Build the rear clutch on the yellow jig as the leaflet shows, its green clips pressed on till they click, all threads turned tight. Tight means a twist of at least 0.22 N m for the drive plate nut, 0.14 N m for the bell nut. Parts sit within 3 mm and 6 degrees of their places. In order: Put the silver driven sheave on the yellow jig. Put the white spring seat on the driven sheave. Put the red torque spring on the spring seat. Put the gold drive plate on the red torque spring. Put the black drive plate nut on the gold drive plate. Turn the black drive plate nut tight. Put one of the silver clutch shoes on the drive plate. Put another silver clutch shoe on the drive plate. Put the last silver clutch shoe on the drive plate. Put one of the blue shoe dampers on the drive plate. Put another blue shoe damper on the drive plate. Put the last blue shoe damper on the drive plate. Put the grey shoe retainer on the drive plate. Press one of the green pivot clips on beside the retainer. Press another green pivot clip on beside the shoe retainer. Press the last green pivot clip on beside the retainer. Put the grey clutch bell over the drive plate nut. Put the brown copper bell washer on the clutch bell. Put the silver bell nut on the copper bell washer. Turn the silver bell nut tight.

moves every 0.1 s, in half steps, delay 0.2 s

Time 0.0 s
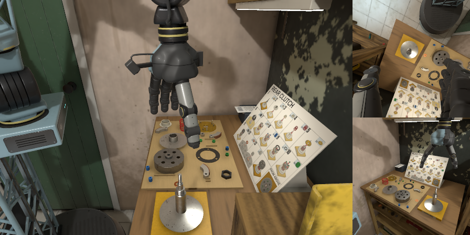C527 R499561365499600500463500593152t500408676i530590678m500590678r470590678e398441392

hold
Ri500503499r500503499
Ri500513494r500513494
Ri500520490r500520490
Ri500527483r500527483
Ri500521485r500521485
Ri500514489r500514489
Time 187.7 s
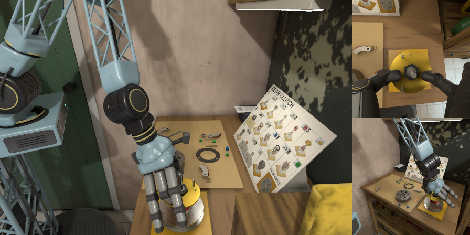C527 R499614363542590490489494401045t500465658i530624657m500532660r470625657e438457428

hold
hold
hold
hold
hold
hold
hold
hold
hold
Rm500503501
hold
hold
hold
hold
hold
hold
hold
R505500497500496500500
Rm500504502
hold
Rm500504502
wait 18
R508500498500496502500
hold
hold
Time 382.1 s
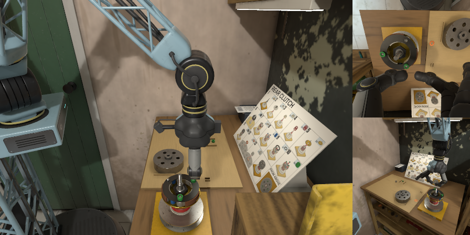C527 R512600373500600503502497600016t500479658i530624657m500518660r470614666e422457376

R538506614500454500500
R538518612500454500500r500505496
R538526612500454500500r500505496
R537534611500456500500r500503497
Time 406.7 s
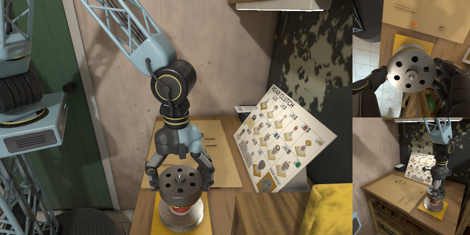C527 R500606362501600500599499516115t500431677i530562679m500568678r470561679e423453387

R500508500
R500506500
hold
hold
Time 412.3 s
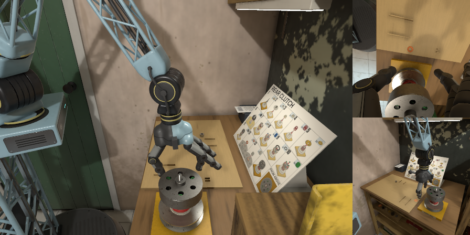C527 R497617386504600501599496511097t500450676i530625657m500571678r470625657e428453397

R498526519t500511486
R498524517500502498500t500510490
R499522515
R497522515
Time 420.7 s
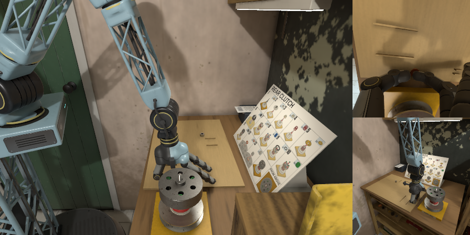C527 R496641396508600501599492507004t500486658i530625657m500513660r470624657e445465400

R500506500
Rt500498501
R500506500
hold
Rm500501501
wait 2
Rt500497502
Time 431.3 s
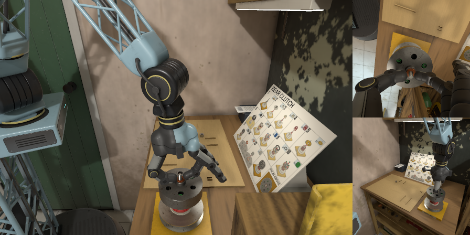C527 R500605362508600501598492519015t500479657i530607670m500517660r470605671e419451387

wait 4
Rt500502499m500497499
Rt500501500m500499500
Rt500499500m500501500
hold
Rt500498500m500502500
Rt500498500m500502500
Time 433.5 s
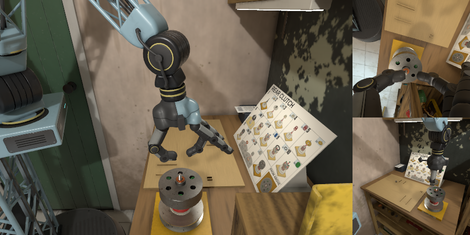C527 R503591375507600501598493520025t500474657i530623658m500523660r470623659e413445396

R526520615r500503497
R528526615500498502500r500504496
R528530613500498502500
R529534610
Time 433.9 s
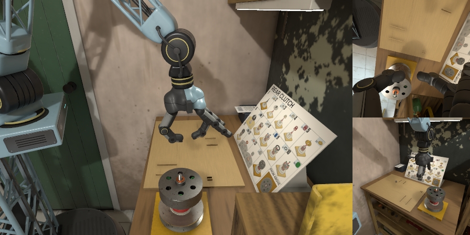C527 R508594398505600501598495520026t500474657i530624657m500523660r470622660e419446404

R529538608500500502500r500504496
R529540608
R529542608500498502500
R531542608
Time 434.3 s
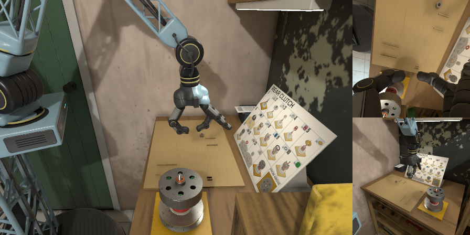C527 R514602420503600500598497520026t500474657i530624657m500523660r470622659e428451413

R529542608e550534542
R528544606500500502500
R528546604
R530550604
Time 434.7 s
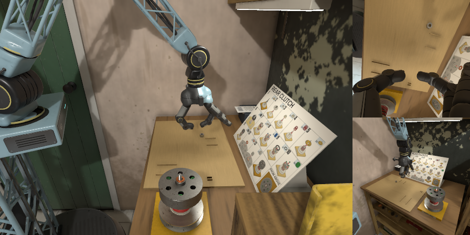C527 R519610442502600500598498521026t500474657i530624657m500523660r470622659e439458422

R528550604500498500500
R524552597
R523556583500500502500
R518558563
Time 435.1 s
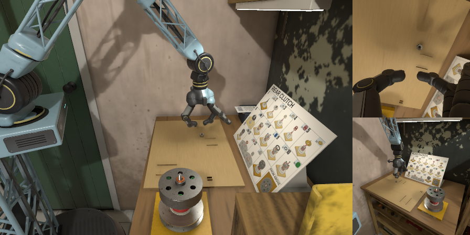C527 R525621463501600499598499522026t500474657i530624657m500523660r470622659e449467434

R512554542
R505544523
R502530510
R502516502
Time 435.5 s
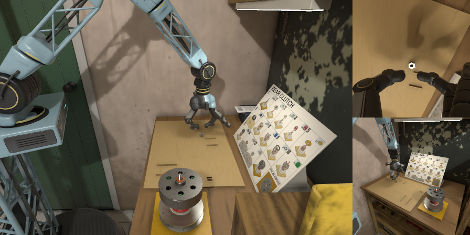C527 R528632472500600499598500522026t500474657i530624657m500523660r470622659e456476441

hold
hold
hold
hold
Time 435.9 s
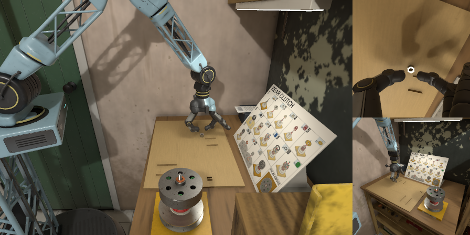C527 R528634473500600500598500522026t500474657i530624657m500523660r470622659e457477442

hold
R500504500500496500500
R500510500500490500500
R500518500500488502500
R500520500500490502500
R500522498500494500500
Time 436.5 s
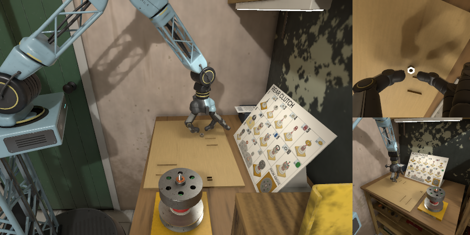C527 R528636473499600500596501528026t500474657i530624657m500523660r470622659e458479441

R500518498
R500512500
hold
R500500500
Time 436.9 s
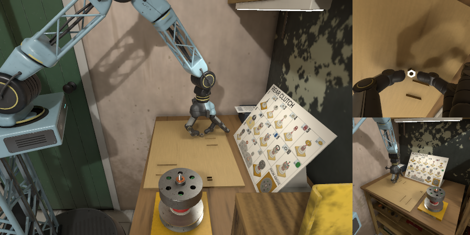C527 R528639473500600500596500529026t500474657i530624657m500523660r470622659e460481441

Rt500501500m500499500r500503497
Rt500505500m500495500
hold
Rm500495500
Rt500503500m500495500
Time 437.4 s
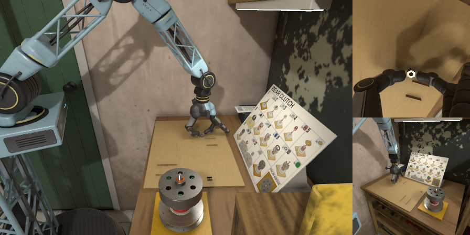C527 R528639473500600500596500529018t500478657i530624657m500519660r470621660e460481441

Rm500495500
Rt500503500m500495500
Rt500504500m500497500
Rt500501499m500498498r500503497
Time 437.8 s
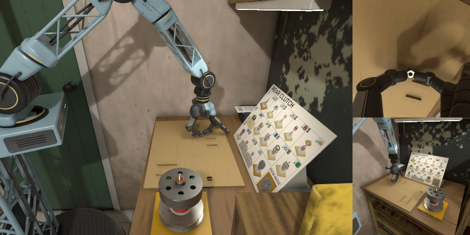C527 R528639473500600500596500529012t500480658i530624657m500515661r470621660e460481441

Ri500496504m500496497r500499501
Ri500493506r500497503
Rt500503499i500492506m500495499r500496503
Ri500495504r500496503
Ri500498501m500496499r500496503
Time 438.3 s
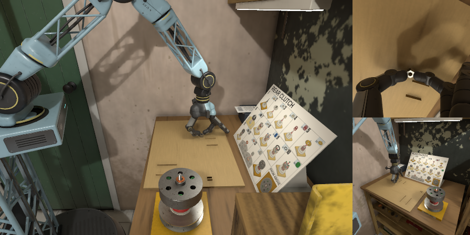C527 R528639473500600500596500529012t500479658i530618663m500514659r470618663e460481441

Ri500501499r500495503
hold
R500494500t500504498i500502498m500494497r500495503
R500482500500498500500i500501499r500492505
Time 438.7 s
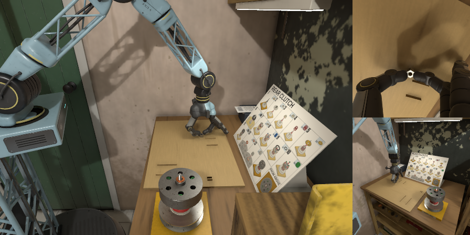C527 R528639473500600500596500529012t500480658i530610669m500514660r470612667e460481441

R498464490500488500500t500505498i500501500r500492505
R494444475500474500500i500502499r500492505
R489430453500462500500i500501499r500493504
R480428431500452500500
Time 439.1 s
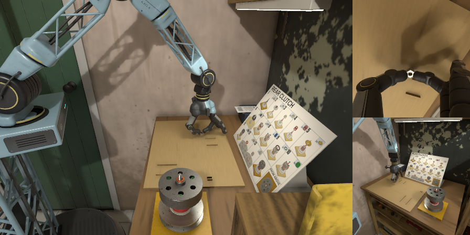C527 R528635471500600500594500534011t500480658i530608670m500514660r470604672e457477438

R476432413500446500500t500505497i500498501r500496502
R474436403500444500500i500496502
R476440401498446500500
R475444399498446500500i500495503r500498501
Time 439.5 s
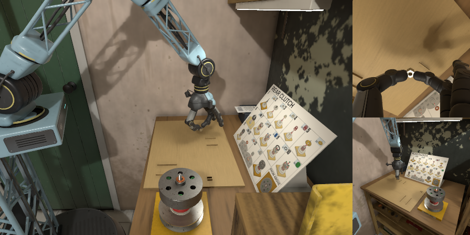C527 R523619455500600500573499568011t500480658i530606671m500514660r470598675e449466422

R475446397498446502500i500495503e450466415
R472446396498446502500e448470415
R473448397500446500500e444472423
R473450399500444500500
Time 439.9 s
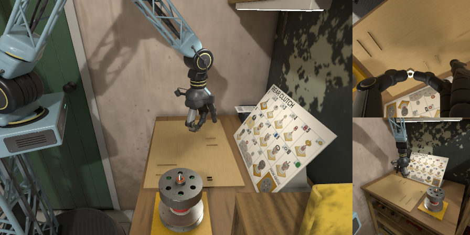C527 R519609437500600500547500588011t500480658i530601674m500514660r470597676e438459406

R473450397498444500500
R474450395498446500500
R472452396498446502500
R472454394498444502500
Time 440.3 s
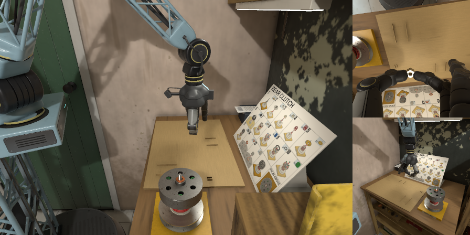C527 R513597413501600500505500600011t500480658i530600675m500514660r470596676e426453392

R473460391498444500500
R473466391500446500500
R471472392500446500500
R471480390498446500500
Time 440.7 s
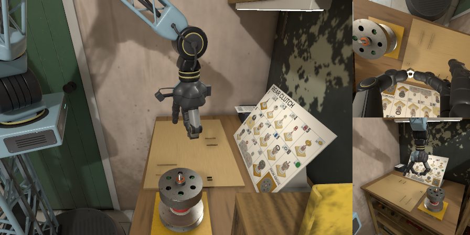C527 R508589394501600500471500596011t500480658i530600675m500514660r470596676e414450382

R471490392498446500500
R475502399498450500500e468514440
R480518420500458500500
R486532446498468500500
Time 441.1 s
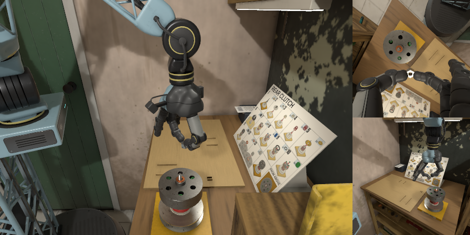C527 R501586370500600500434500575011t500480658i530600675m500514660r470596676e405451370

R492536473498478500500
R498528490498488500500
R499518496500494500500
hold
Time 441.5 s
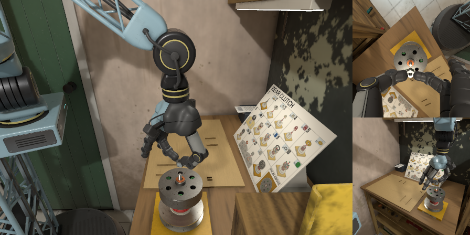C527 R500592362500600500422500563011t500480658i530600675m500514660r470596676e405455363

hold
hold
hold
hold
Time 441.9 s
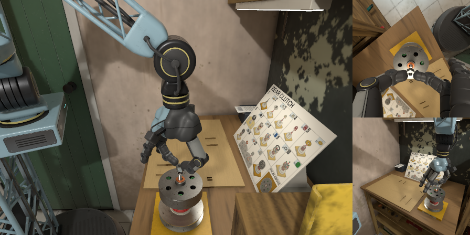C527 R499594362500600500421500562011t500480658i530600675m500514660r470596676e406456363

R500500502
R498500502
R498504502
R498506500
R500510500
R500510500
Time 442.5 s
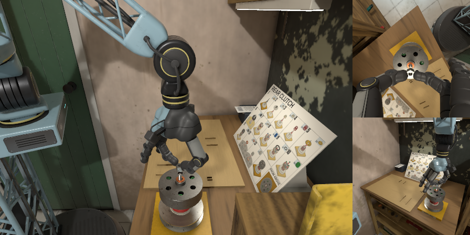C527 R499594362500600500421500562011t500480658i530600675m500514660r470596676e406456363

R500512500
R500510500
R500510500
R500510500
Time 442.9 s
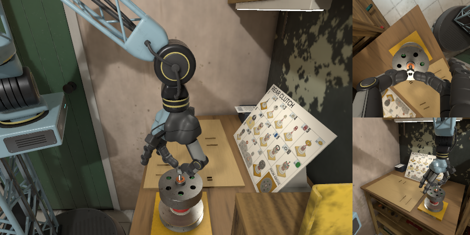C527 R499596362500600500421500562011t500480658i530600675m500514660r470596676e407457362

R498510500
R500510500
R500510500
R500510500
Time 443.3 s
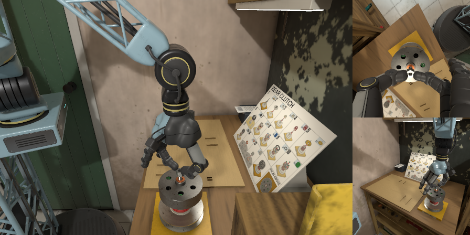C527 R499598362500600500421500562011t500480658i530600675m500515660r470596676e408457361

R500510500
R500510502
R500510500
R500500500
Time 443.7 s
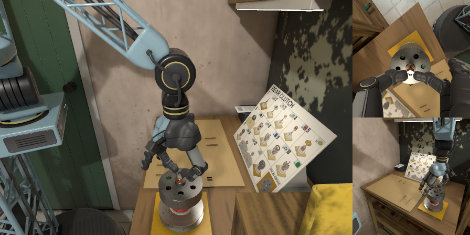C527 R499600362500600500421500562011t500480658i530600675m500515661r470596676e409458361

hold
hold
hold
hold
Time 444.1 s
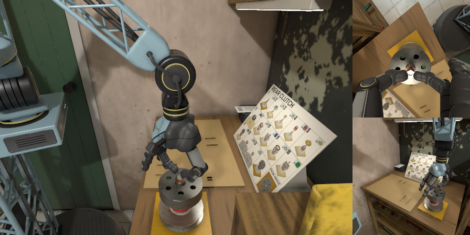C527 R499601362500600500421500562011t500480658i530600675m500515660r470596676e409458361

hold
R502498500
R504498499500504500500t500506496i500501499m500491496
R504500499500526500500t500507496i500500499m500489495
R502500502500554500500
R502500502500582500500i500497501
R502500500500598500500i500495502
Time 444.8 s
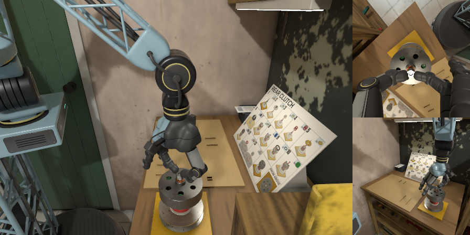C527 R499601362500600500433500575011t500481658i530599674m500515661r470596676e410457363

R502500500500604500500
R502500500500606500500
R502500500502606500500
R502500500502606500500
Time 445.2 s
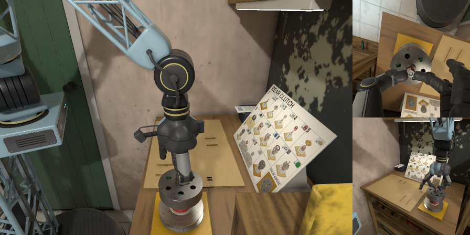C527 R499601362500600500497500600011t500481658i530595676m500515661r470596676e414454373

R502500498500604500500
R502500498500604500500e516494535
R502500498500604500500
R500500498502604500500
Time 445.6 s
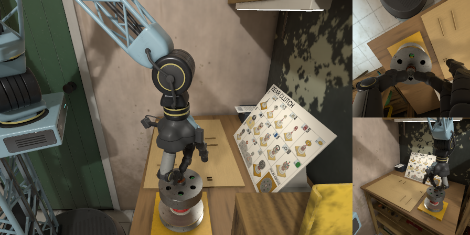C527 R500601362500600500565500576011t500481658i530595676m500515661r470596676e417452381

R500500498500604500500
R500500498500604502500
R500500500500604502500
R500500500502606500500
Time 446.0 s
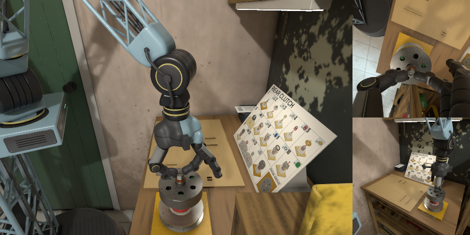C527 R500601362500600500599500512011t500481658i530595676m500515661r470596676e420451388

R500500500502606500500
R500500500500604500500
R500500500500602500500e513500530
R500500500500604500500
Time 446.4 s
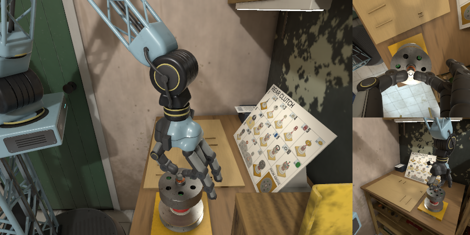C527 R500601362500600500581500442011t500481658i530595676m500515661r470596676e423451396

R500500500502604500500
R500500500500604500500
R500500502500604500500
R500500502502604500500
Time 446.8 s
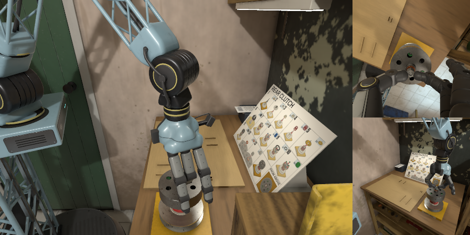C527 R500601362500600500521500402011t500481658i530595676m500515661r470596676e426451402

R500500502502604500500
R500500502502604502500
R502500502500604502500
R502500502500604500500e518508535
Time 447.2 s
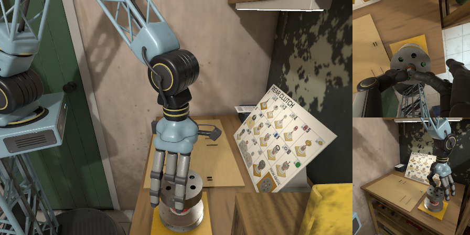C527 R499601362500600500450500413011t500481658i530595676m500515661r470596676e429452410

R502500502500604500500
R502500502502604500500
R502502502502598500500
R502502502500584500500
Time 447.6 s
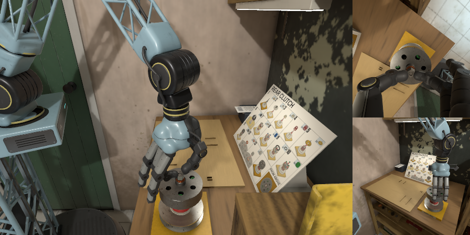C527 R499600362500600500405500469011t500481658i530595676m500516661r470596676e433453417

R502502500500562502500t500503498m500493496
R502502500500532502500t500501500m500499500
R502502500500508500500t500499500m500501500
hold
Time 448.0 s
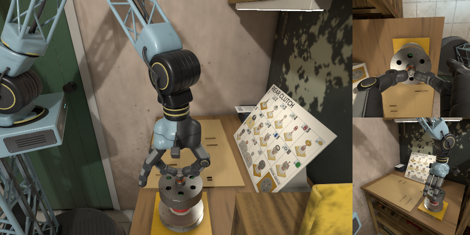C527 R499600362500600500401500515012t500481658i530595676m500516661r470596676e436455423

Rt500498500m500501500
Rt500497500m500501500
Rt500495500m500505500
R500500500t500497500m500505500
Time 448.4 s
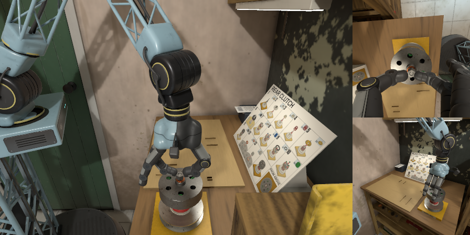C527 R500601362500600500401500514014t500480658i530595676m500517661r470596676e436455423

Ri500505497r500505497
R500498500500498500500i500517491m500501500r500516491
R500500500500476500500i500520488m500499499r500520488
R500500500500450500500i500516490r500516489
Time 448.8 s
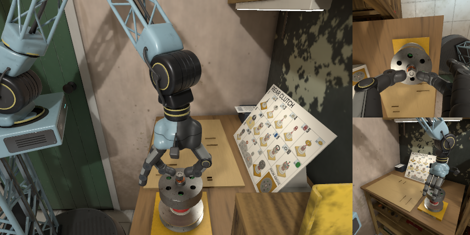C527 R500601362500600500401500513022t500477658i530601673m500522661r470602673e436455423

R500500500500424500500i500512491r500511491
R500498500500408500500i500509494r500509493
R500500500498398500500i500507495r500507494
R500498500498398498500i500504497e476488456
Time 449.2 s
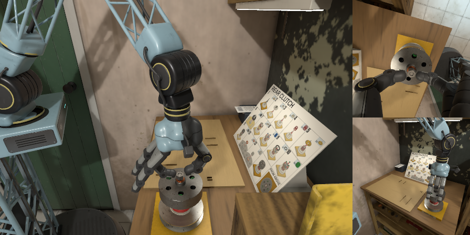C527 R500601362500600500409500458021t500477658i530622659m500521660r470622659e434454418

R498500500500398498500
R498498500500398500500i500501499
R500500500500398500500
R502498502500398500500
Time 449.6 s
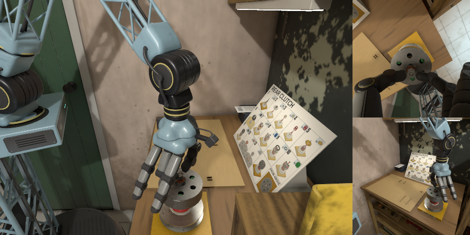C527 R499601362500600500452500412021t500477658i530624658m500521660r470624657e429452409

R500500500500400500500
R498500500500400500500i500502498
R498500502500398500500
R500500500500398500500
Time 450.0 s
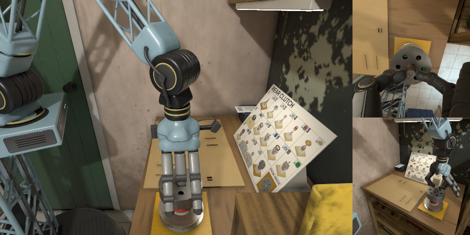C527 R500601362500600500522500402021t500477658i530623658m500521660r470624657e426451402

R500500498500398498500
R500500500500398498500e481498461
R498498500498398500500
R500498500498400500500
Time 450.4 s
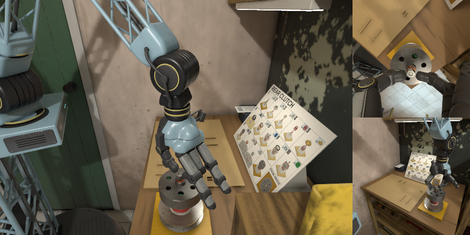C527 R500601362500600500581500441021t500477658i530623659m500521660r470624657e423451395

R500500500500400500500
R500500500500398500500
R500500500500398500500
R500500502500398500500e483506459
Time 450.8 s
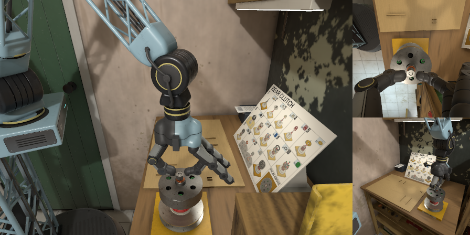C527 R500601362500600500600500509021t500477658i530623659m500521660r470624657e420451389

R500500500500398500500
R498500498500398500500
R500500500500398500500
R500500500500400498500
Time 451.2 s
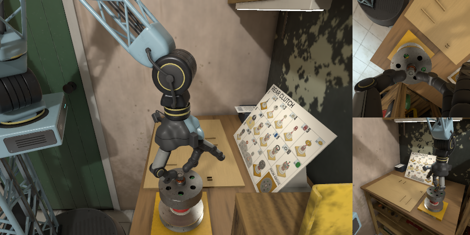C527 R500601362500600500569500573021t500477658i530623659m500521660r470624657e417452381

R500500500500400498500
R498500500498398500500
R500500502498404500500t500503500i500502498m500496500e486512458
R500500500500418500500t500505500m500495500
